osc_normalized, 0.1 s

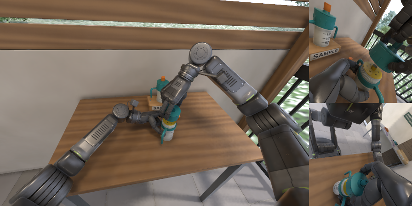R 471 -215 167, 14 1 -99, -47 88 -6, 61, tips 16 8 124, 24 84 125, 7 83 125, -10 43 56, -22 42 51. L 479 -212 52, -69 -56 -45, -63 77 0, 51, tips 15 -13 125, 23 -79 126, 6 -79 125, -10 -43 56, -22 -42 51. Camera 158 -30 486, 74 -26 -62, -30 -95 4

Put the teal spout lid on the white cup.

[0.004, 0.000, -0.002, -0.054, -0.001, 0.297, 0.04, 0.000, 0.000, 0.000, 0.000, 0.000, 0.000, 0.000, 0.000, 0.000, 0.000, 0.000, 0.000, 0.000, 0.000, 0.000, 0.000, 0.000, 0.000, 0.000, 0.000, 0.000, 0.25, 0.000, 0.000, 0.000, 0.000, 0.000, 0.000, 0.000, 0.000, 0.000, 0.000, 0.000, 0.000, 0.000, 0.000, 0.000]
